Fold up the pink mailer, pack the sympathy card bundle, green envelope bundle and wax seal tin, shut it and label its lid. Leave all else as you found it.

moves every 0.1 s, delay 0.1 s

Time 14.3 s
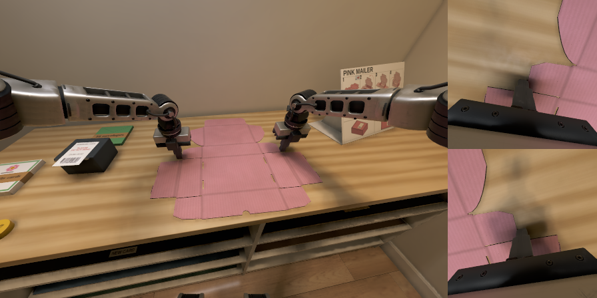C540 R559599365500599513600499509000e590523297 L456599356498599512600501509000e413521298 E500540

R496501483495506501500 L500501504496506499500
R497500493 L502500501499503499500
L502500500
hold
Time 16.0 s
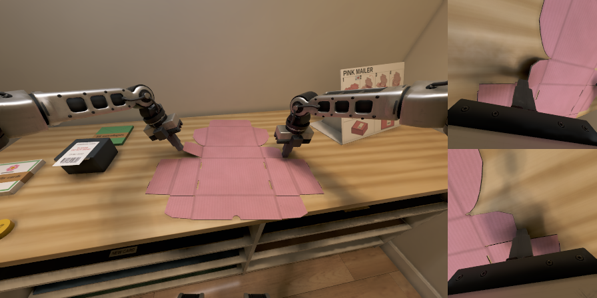C540 R560599358502600506600498499000e592521296 L461589359538592507593462501000e405527294 E500540

L553497498499501506500e536487518
L550504500499500508500
L542512500500500507500
L532523500500500505500
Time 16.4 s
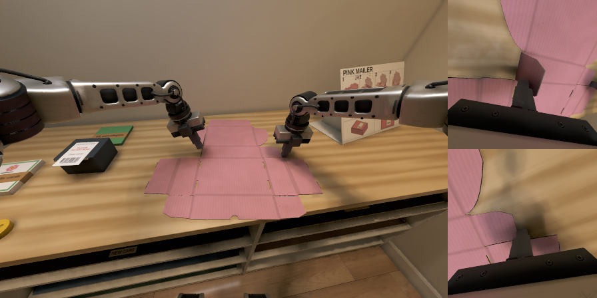C540 R559599358501600505600499500000e592521296 L480589358529595505596471500000e416523300 E500540

L519523500500500503500
L509518500
R496501501 L503509500
R495500500
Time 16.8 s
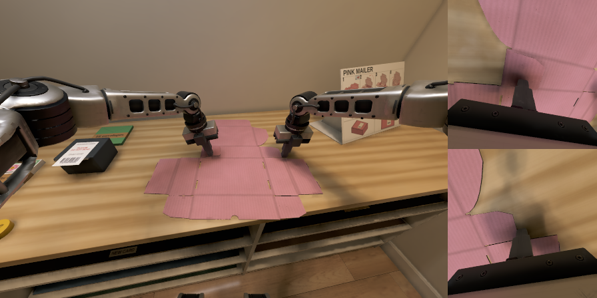C540 R559599358501600505600499500000e592521296 L487597358525597505597475500000e426526303 E500540

R495498500 L501503500
R495495500500499502500
R495491501500499509500
R495489501500500516500
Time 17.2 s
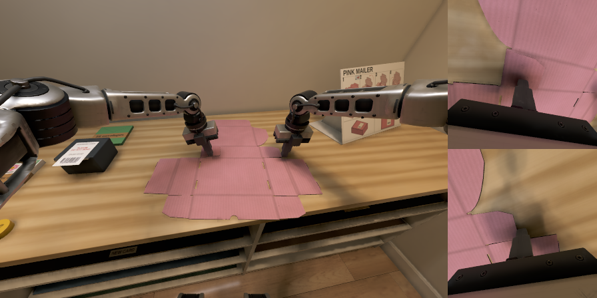C540 R558598358499600505600501500000e592520296 L487597358525597505597475500000e426526303 E500540

R494488501500500520500
R492487501500499520500
R489487501500500520500
R484488501500500518500
